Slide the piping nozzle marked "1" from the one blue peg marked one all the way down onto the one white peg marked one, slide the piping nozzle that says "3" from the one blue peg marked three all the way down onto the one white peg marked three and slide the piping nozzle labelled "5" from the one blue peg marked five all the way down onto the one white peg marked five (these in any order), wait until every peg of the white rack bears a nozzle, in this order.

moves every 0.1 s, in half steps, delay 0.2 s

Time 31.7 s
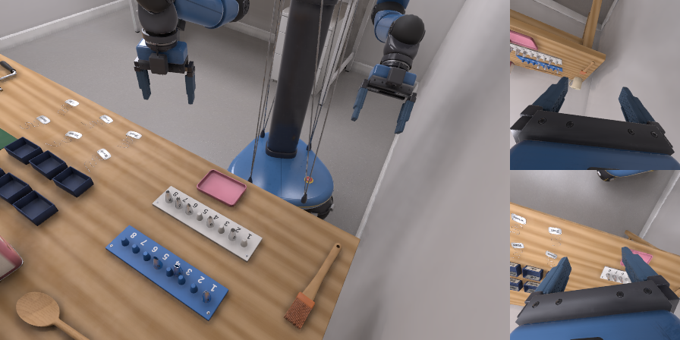C548 R459607400500600500600500495094e490574469 L581605385475565429595504470094e615583503

hold
B501499500
B505497500
B510495500
B515492500
B520490500
B525487500
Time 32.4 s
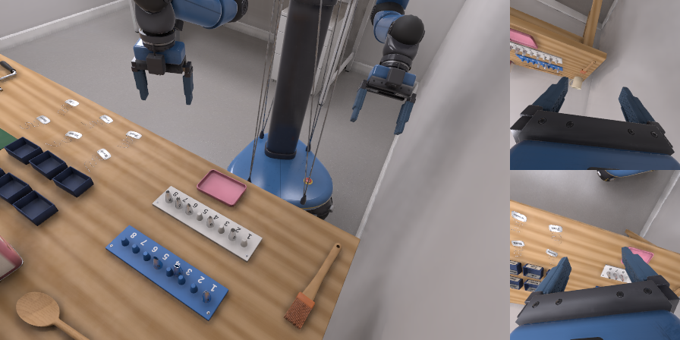C548 R457607396500600500600500495094e488574465 L579605382475565428595504470094e613583499

B528485500
B531484500
B533483500
B535481500
B536480501
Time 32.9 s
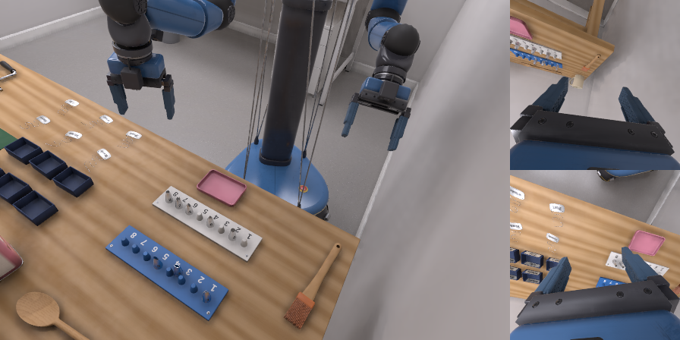C548 R446607379500600500600500495094e479574449 L569605364475565429595504470094e604583483

B537481501
B536481500
B535481500
B534482500
B532484500
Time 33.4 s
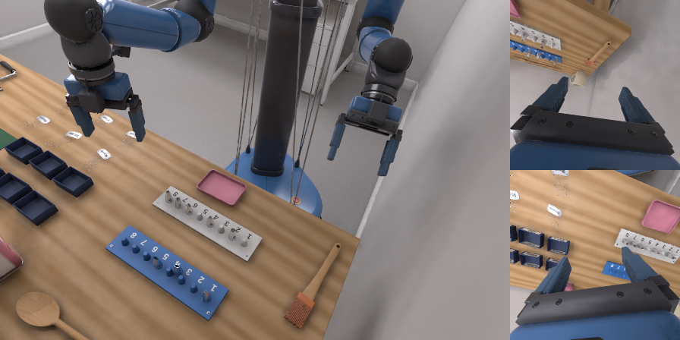C548 R435608359500600500600500496094e468574430 L557605344475565429595504470094e593583464

B528485500
B525486500
B521489500
B517492500
B512494500
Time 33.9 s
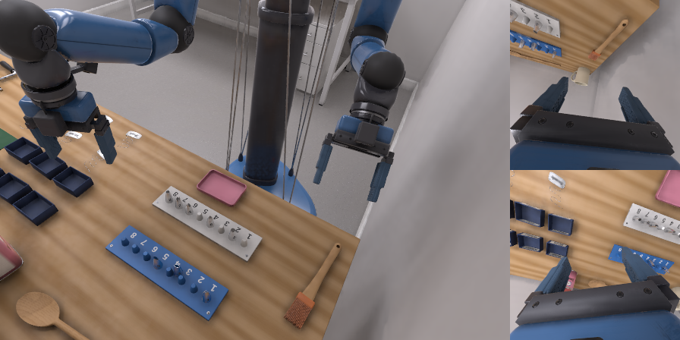C548 R427608346500600500600500496094e459574415 L550605331475565429595504470094e584583450

L503498503 B506496500
hold
hold
hold
hold
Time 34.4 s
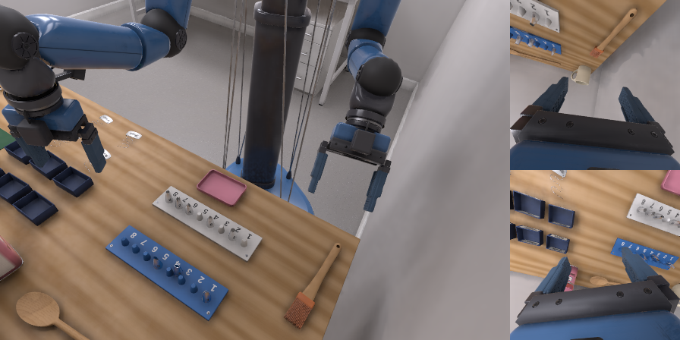C548 R425608343500600500600500496094e457574412 L548605328475565429595504470094e582583446

hold
hold
hold
R501498502
hold
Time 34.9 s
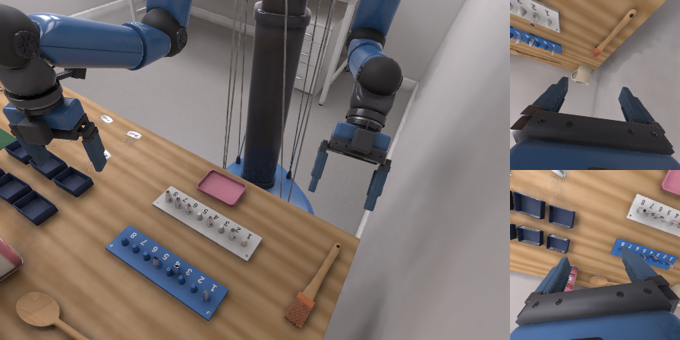C548 R425608343500600500600500496094e457574412 L548605328475565429595504470094e582583446

hold
R507502496499508498460
R513506489499516498460
R522510483501530496460
R529514480499546492500
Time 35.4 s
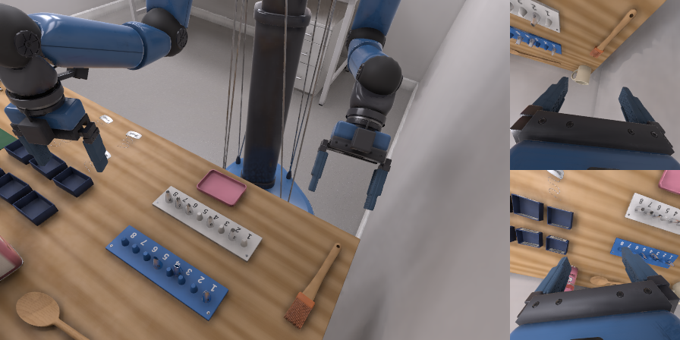C548 R427608342501600500599499490094e458574412 L548605329475565429595504470094e582583446

R538516475498558488500
R543518469498564488500
R546520466498566488500
R549522463498566488460
R551522463498566488465
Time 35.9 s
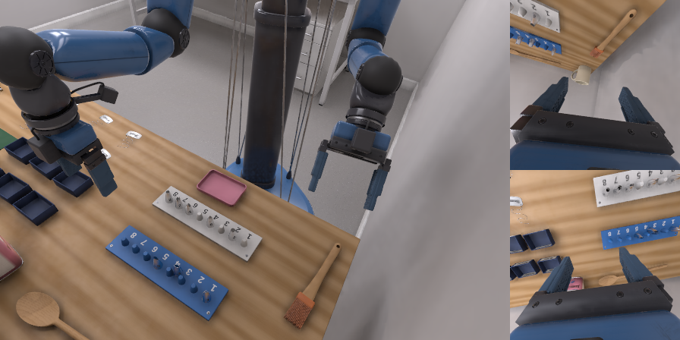C548 R439614334511599496575489435064e459573410 L548605329475565429595504470094e582583446

R549520463496568489500
R549520463496568489500
R549522463498566486500
R547524464498566486500
R545524462498568488500
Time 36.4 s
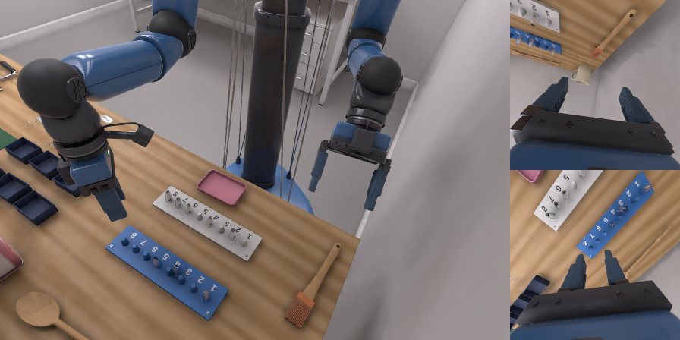C548 R451619325516598487527483405036e463573409 L548605329475565429595504470094e582583446

R543528465498568488500
R540530468498568488500
R533532472498566488500
R525532479498566488500
R517528486496562489500
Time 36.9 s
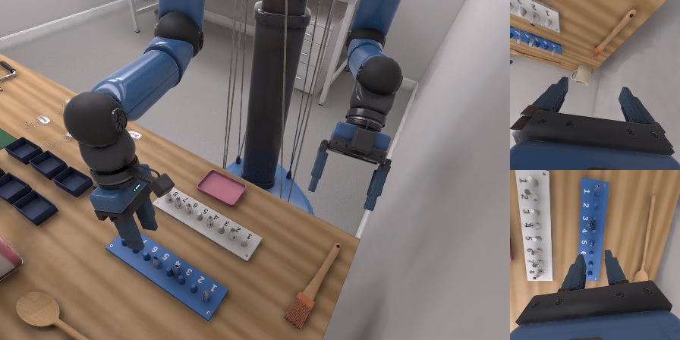C548 R463628315514596475457483411036e467573408 L548605329475565429595504470094e582583446

R508524491497552490500
R503518497498538494500
R500512500499524496500
R498508501
R498508501500502500500
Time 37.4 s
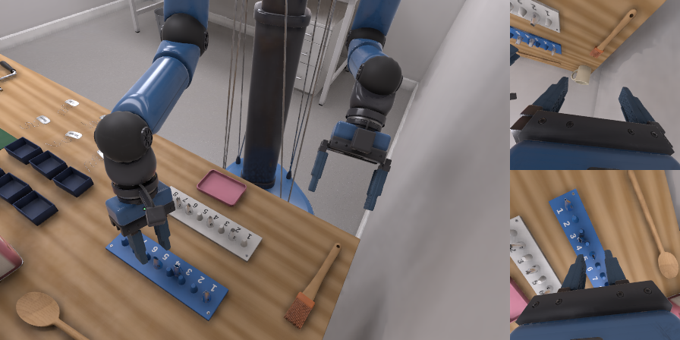C548 R465634313510595469427486433036e469575411 L548605329475565429595504470094e582583446

R500504500
hold
hold
R502510499500500500495
R504522499
R504528499
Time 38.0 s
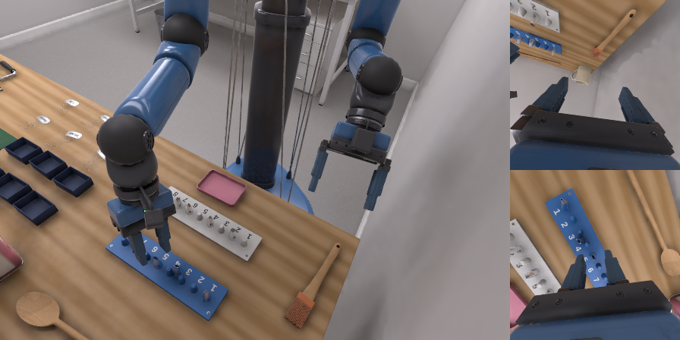C548 R465635313510594469426486434036e469575410 L548605329475565429595504470094e582583446

R502526499499502498500
R501524502
R501520502500500500500
R501516502
R500512500
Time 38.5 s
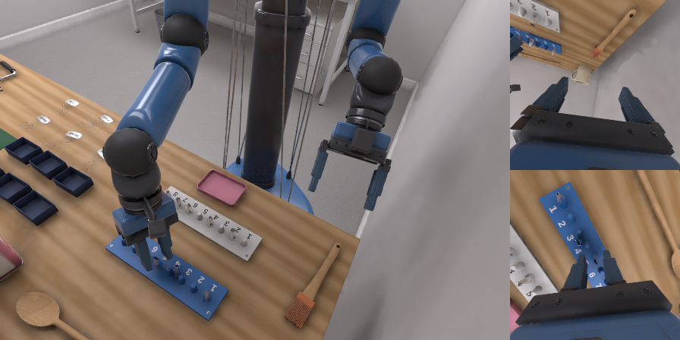C548 R466643313510595469426487435031e469574410 L548605329475565429595504470094e582583446

R500508500
hold
hold
R500498500500500500481
hold
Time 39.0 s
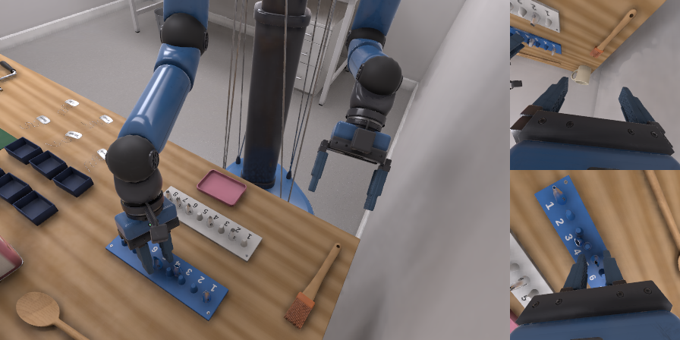C548 R466644313510595469426486434031e469574409 L548605329475565429595504470094e582583446

hold
hold
hold
hold
hold
R501502502500500500497
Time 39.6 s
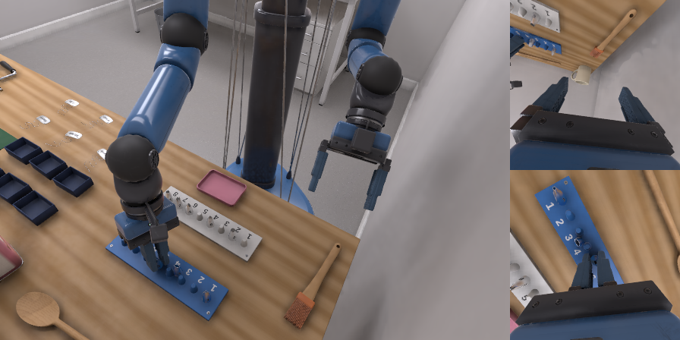C548 R466644313510594469426486434014e469574409 L548605329475565429595504470094e582583446

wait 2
R500490500
R500478500
R500470500
R501468504
R509464516
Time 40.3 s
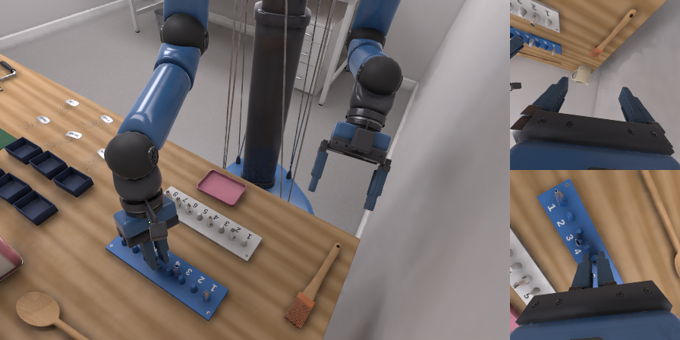C548 R466641313510594469426486434014e469574410 L548605329475565429595504470094e582583446

R519462534
R535472558
R548488577
R551498587
R550502585
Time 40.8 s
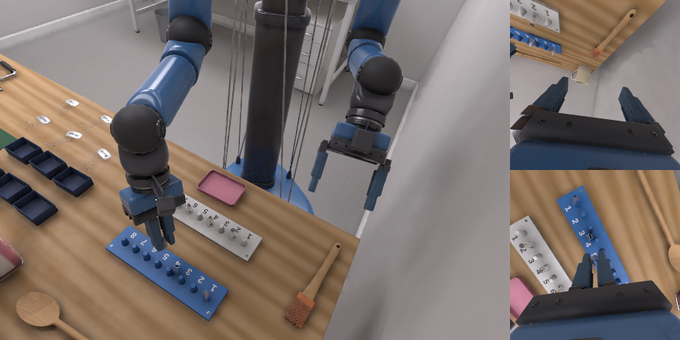C548 R471633322510594469426486435014e472579423 L548605328475565429595504470094e582583446

R544510570
R532518553
R518522530
R508522512
R503512503
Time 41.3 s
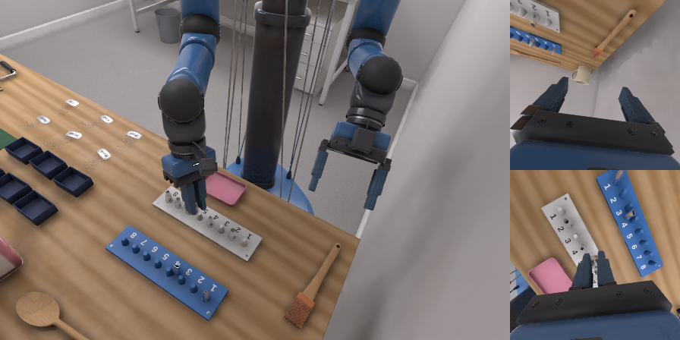C548 R483636342510594469426486435014e474582440 L548605329475565429595504470094e582583446

hold
hold
R500508500
R500516500
R500518500
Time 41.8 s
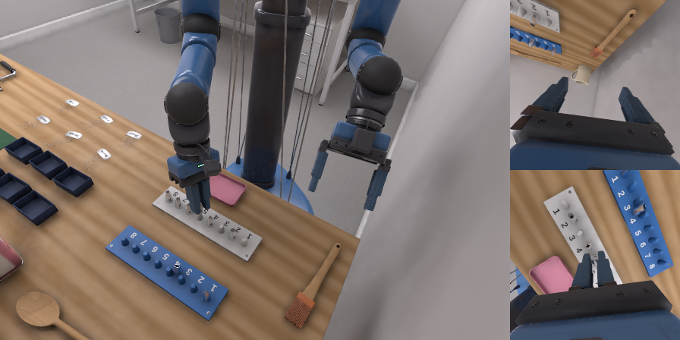C548 R483639342510595469426486434014e474582440 L548605329475565429595504470094e582583446

R500516500
R500516500
R500516500
R500514500
R500510500500500500522
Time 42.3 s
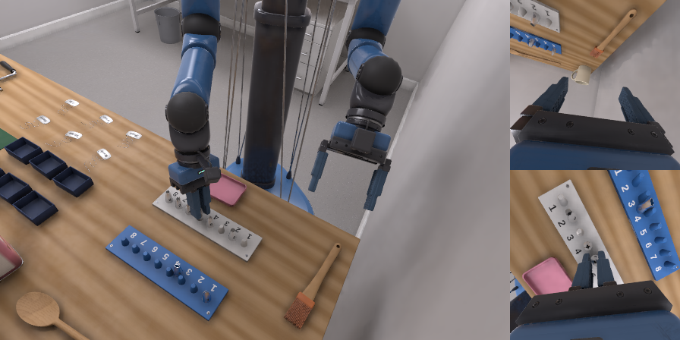C548 R483643342510595469426486434014e474582440 L548605329475565429595504470094e582583446

hold
hold
hold
hold
hold
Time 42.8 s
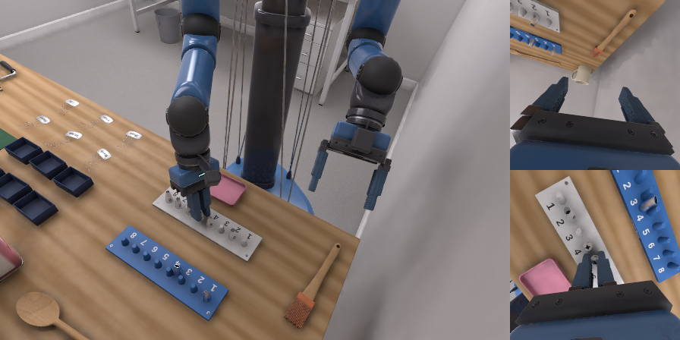C548 R483644342510595469426486434028e474582440 L548605329475565429595504470094e582583446

hold
hold
R500484500
R500468500
R499452496
R496444487
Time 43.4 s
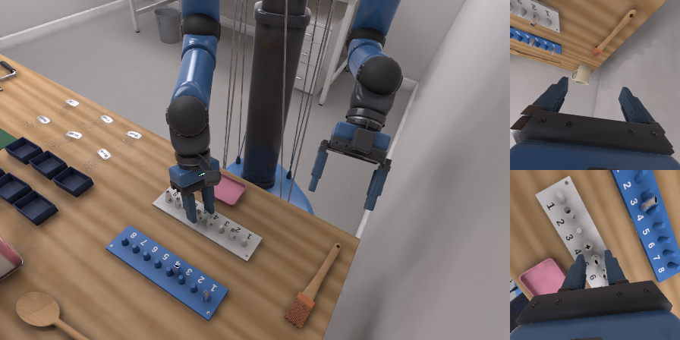C548 R483641342510595469426486434036e474582440 L548605329475565429595504470094e582583446

R491454452499494498500
R485472421497484497500
R481486401497476497500
R482496399497472497500
R484502411496470495500
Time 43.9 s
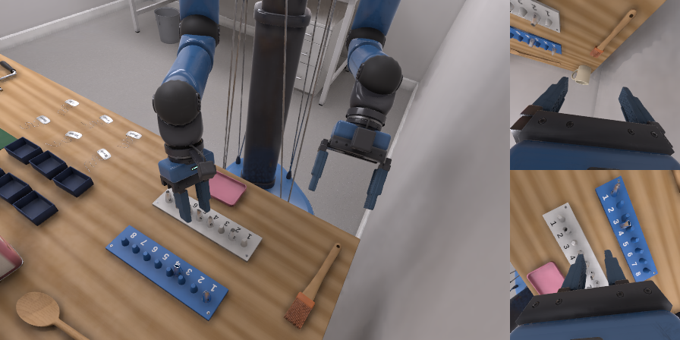C548 R480631327515594469433487427036e473580425 L548605329475565429595504470094e582583447

R487506428496470495500
R494510454494474496500
R497512478495480497500
R500508494497490499500
R499502498
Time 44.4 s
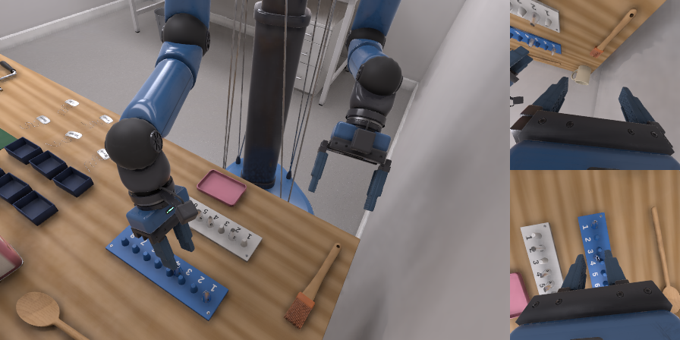C548 R477633310526592471451486414036e469572406 L548605328475565429595504470094e582583446

hold
hold
R501514502500500500493
R501528502
R500532500
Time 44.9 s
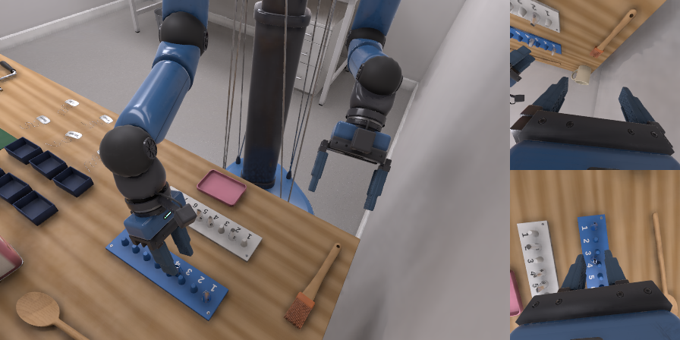C548 R477635309527592471454486412036e469572405 L548605329475565429595504470094e582583446

R500530500
R500524500
R500516500
R500508500
hold
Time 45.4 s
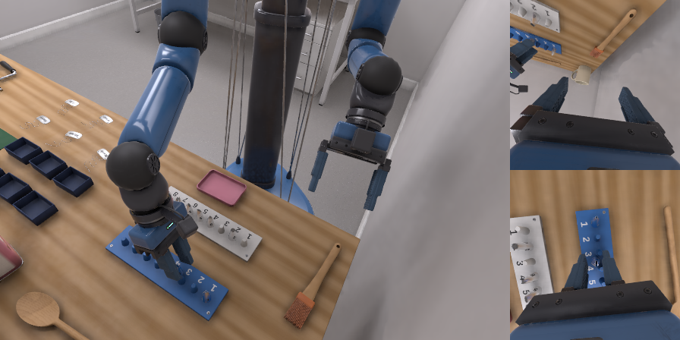C548 R477643309527592471454486412029e469571404 L548605329475565429595504470094e582583446

hold
R500500500500500500481
hold
hold
hold
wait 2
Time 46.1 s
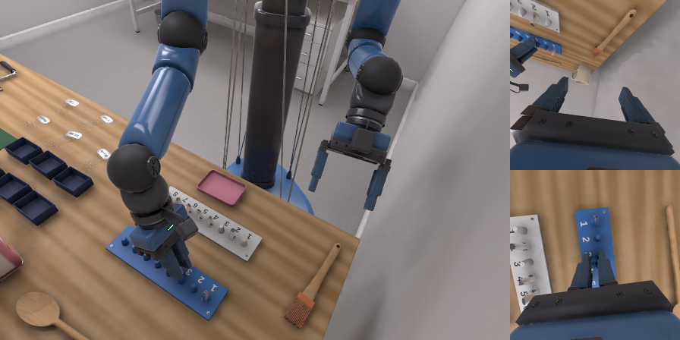C548 R477643309527592471454486412013e469571404 L548605329475565429595504470094e582583446

hold
R501500502500500500497
R501500502500500500497
R500500500500500500497
R500500500500500500497
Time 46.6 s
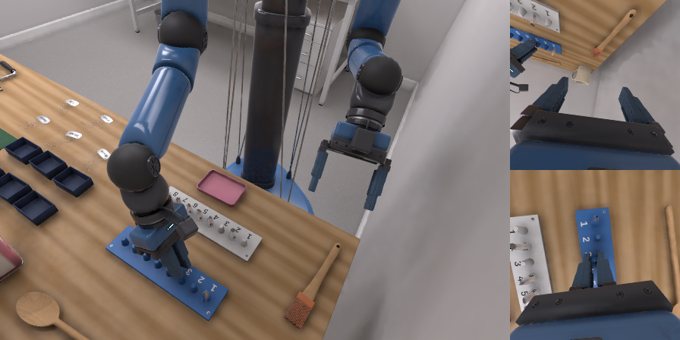C548 R477643309527592471454486412013e469571404 L548605329475565429595504470094e582583446

R500500500500500500497
R500500500500500500506
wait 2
R500490500
R500478500
R500472500
R501470502
R508464512
R521460527
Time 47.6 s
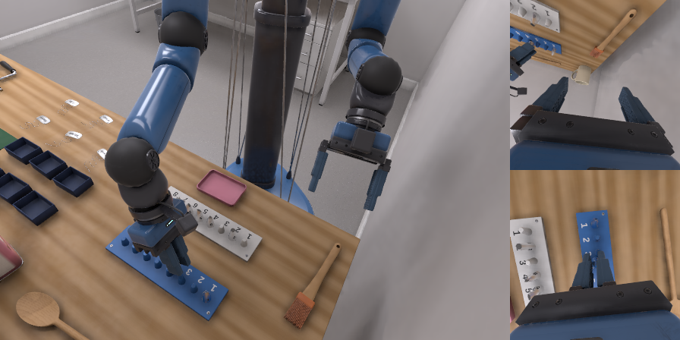C548 R477637309527592471454486412013e469572405 L548605329475565429595504470094e582583446

R539472548
R553486567
R560496575
R559502573
R549510562
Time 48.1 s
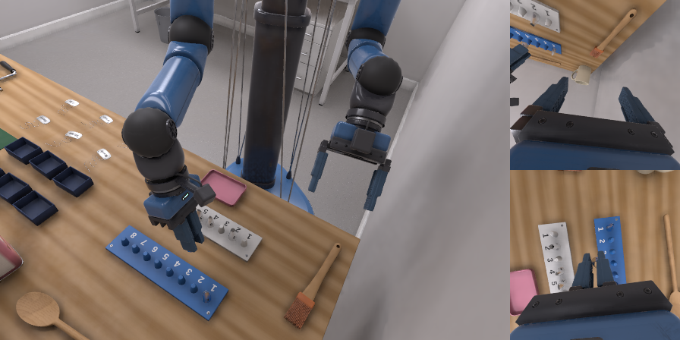C548 R487631321527592471454486413013e473579421 L548605328475565429595504470094e582583446

R538518547
R523522526
R509520510
R501512504
hold
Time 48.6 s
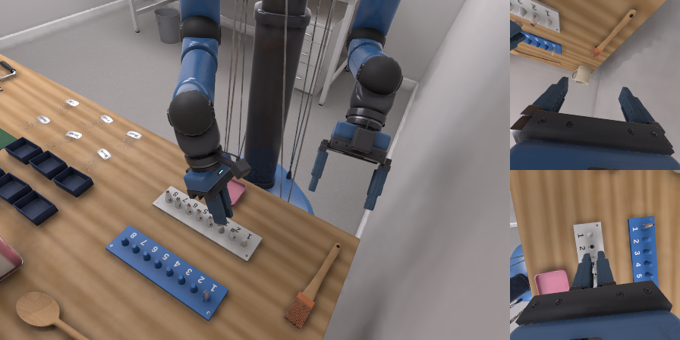C548 R497635334527592471454486412013e475581431 L548605329475565429595504470094e582583446

R500500500
hold
hold
R500506500
R500514500
R500518500
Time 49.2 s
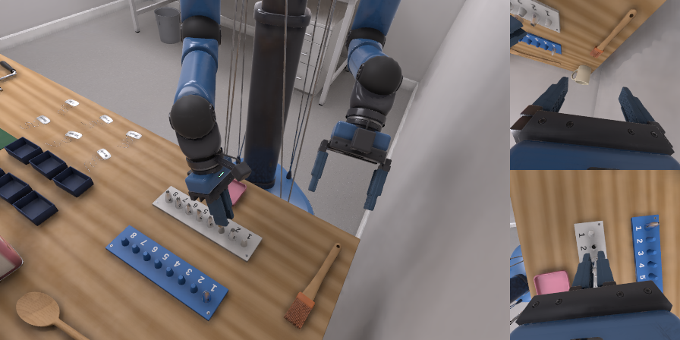C548 R497637334527592471454486412013e475581431 L548605329475565429595504470094e582583446

R500516500
R500516500
R500516500
R500514500
R500510500500500500523
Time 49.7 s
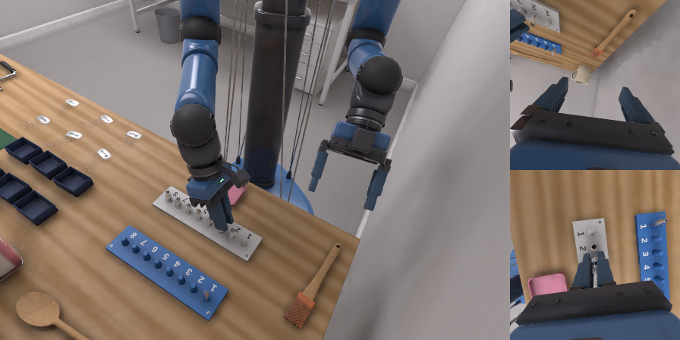C548 R497642334527592471454486412013e475581431 L548605329475565429595504470094e582583446

R500506500
hold
hold
hold
hold
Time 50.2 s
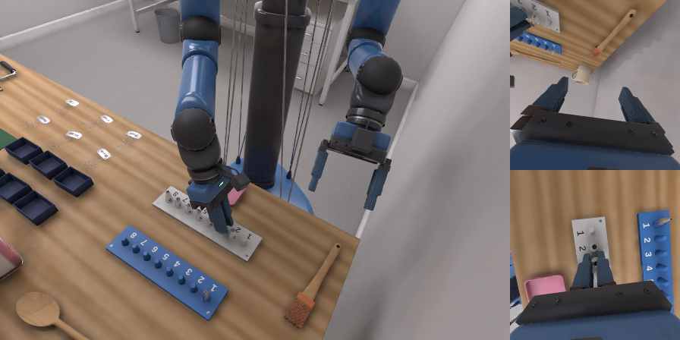C548 R497643334527592471454486412026e475581431 L548605329475565429595504470094e582583446

hold
hold
R501484502
R499466498
R498454488
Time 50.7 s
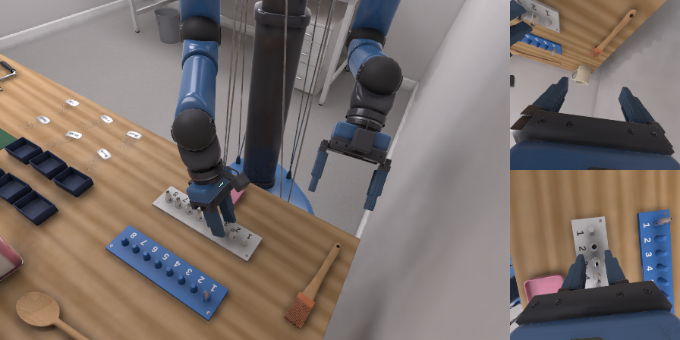C548 R497641334527592471454486412036e475581431 L548605329475565429595504470094e582583446

R495450472500502500500
R492464442502510499500
R488482409503518501500
R485494394503524503500
R483498394501528504500
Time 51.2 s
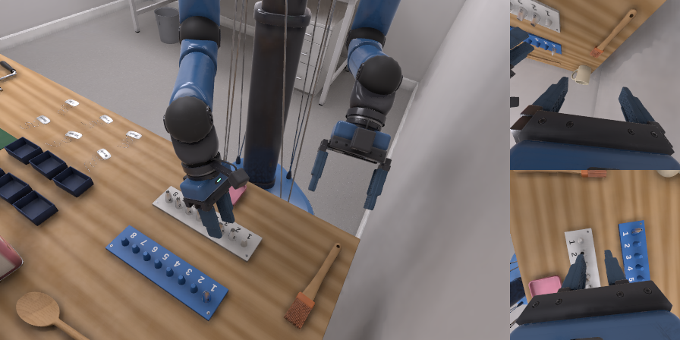C548 R495632319524592470446487417036e475578419 L548605329475565429595504470094e582583447

R484502406501528504500
R488506424501528504500
R490510451501524502500
R494514475501518502500
R497510490501510502500
